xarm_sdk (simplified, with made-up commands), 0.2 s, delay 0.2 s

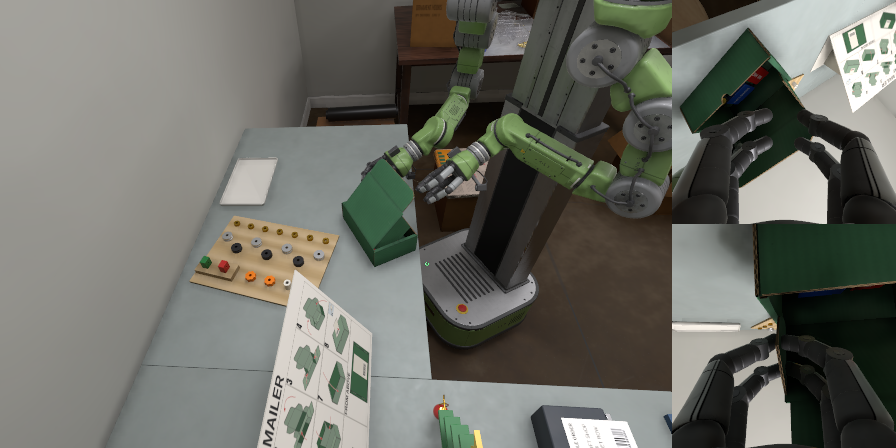R 447 -98 118, 89 -4 -45, 7 100 4, 0, tips 18 -10 144, 18 2 140, -18 6 143, -18 -6 141. L 358 70 178, 89 -2 -46, 32 74 59, 27, tips 18 22 146, 18 -21 146, -18 -21 146, -18 21 146. Base. Camera 819 651 852, -22 -64 -73, -91 40 -8
right.set_servo_cartesian([447.4, -97.7, 117.9, 174.4, 62.9, 170.8])
right.set_gripper_position(0)
right.move_thumb(18.5, -10.1, 143.8)
right.move_index(18.4, 2.3, 139.7)
right.move_middle(-18.4, 6.5, 143.1)
right.move_ring(-18.4, -5.8, 141.3)
left.set_servo_cartesian([358.0, 69.5, 177.8, 127.9, 41.4, 116.2])
left.set_gripper_position(180)
left.move_thumb(17.9, 21.9, 146.0)
left.move_index(18.4, -20.9, 145.8)
left.move_middle(-18.4, -21.2, 145.9)
left.move_ring(-18.4, 20.9, 145.9)
base.move(0.0, 0.0, 0.0)

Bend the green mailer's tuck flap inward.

right.set_servo_cartesian([447.3, -98.0, 116.0, 175.7, 62.9, 172.2])
right.set_gripper_position(2)
right.move_thumb(18.8, 7.9, 134.6)
right.move_index(18.4, -30.7, 108.2)
right.move_middle(-19.4, -17.6, 131.1)
right.move_ring(-18.4, 31.2, 107.8)
left.set_servo_cartesian([371.1, 56.5, 210.5, 122.5, 15.9, 98.4])
left.set_gripper_position(201)
left.move_thumb(17.9, 22.9, 146.2)
left.move_index(18.4, -22.7, 146.5)
left.move_middle(-18.4, -22.7, 146.6)
left.move_ring(-18.4, 22.0, 146.3)
